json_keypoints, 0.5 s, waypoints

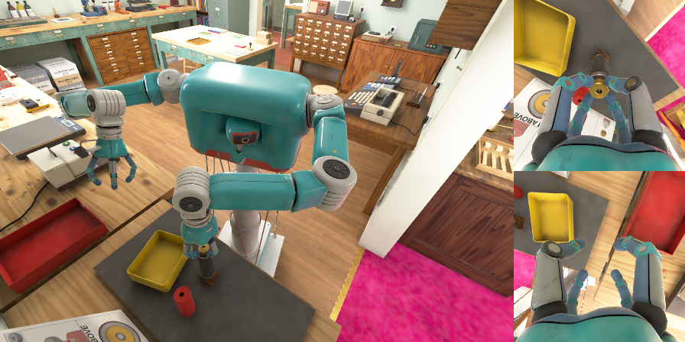R 415 -260 1104, 36 3 -93, -62 -74 -26, 58, tips 0 -36 123, 35 0 123, 0 35 123, -35 0 123. L 493 57 1046, -2 -2 -100, -92 39 1, 26, tips 0 19 124, 20 0 123, 0 -20 124, -19 0 124. Base. Camera 763 259 1595, -72 -20 -67, -31 95 5
{"right": {"points": [371.6, -262.8, 1215.3, 439.6, -231.0, 1113.9, 391.0, -288.3, 1093.3], "thumb": [0.0, -35.9, 123.4], "index": [35.4, 0.0, 123.1], "middle": [0.0, 35.4, 123.1], "ring": [-35.4, 0.0, 123.1]}, "left": {"points": [495.1, 59.4, 1165.8, 472.0, 66.2, 1046.0, 514.2, 48.6, 1045.6], "thumb": [0.0, 19.0, 123.6], "index": [19.7, 0.0, 123.3], "middle": [0.0, -20.1, 123.5], "ring": [-19.1, 0.0, 123.9]}, "base": [0.0, 0.0, 0.000]}

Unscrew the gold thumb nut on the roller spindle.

{"right": {"points": [372.0, -262.8, 1215.2, 440.1, -231.1, 1113.8, 391.5, -288.4, 1093.2], "thumb": [0.0, -36.1, 123.4], "index": [36.2, 0.0, 123.5], "middle": [0.0, 36.2, 123.5], "ring": [-36.2, 0.0, 123.5]}, "left": {"points": [495.3, 60.0, 1165.7, 482.6, 49.2, 1046.1, 503.5, 66.4, 1045.4], "thumb": [0.0, 4.8, 116.1], "index": [-0.7, 0.0, 112.9], "middle": [0.0, -0.5, 113.1], "ring": [1.4, 0.0, 112.5]}, "base": [-0.3, 0.0, 0.001]}
